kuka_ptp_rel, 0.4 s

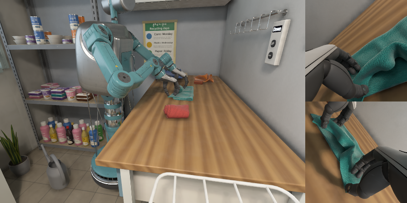R joints 46 37 -67 127 15 -78 56, 436 -83 862, 11 4 -99, 93 35 12, 25, tips 15 27 124, 21 66 125, 4 67 125. L joints 52 24 -65 112 13 -97 74, 490 87 862, 3 0 -100, -99 -16 -3, 39, tips 15 -20 124, 21 -74 126, 4 -74 126. Torso joints 293. Base. Camera 485 -1011 1163, -17 92 -36, 98 17 -2

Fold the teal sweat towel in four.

R: PTP_REL {A1 -0.24, A2 0.01, A3 -0.10, A4 -0.24, A5 -0.28, A6 0.34, A7 0.00}
R: GRIP(25.2)
L: GRIP(38.0)
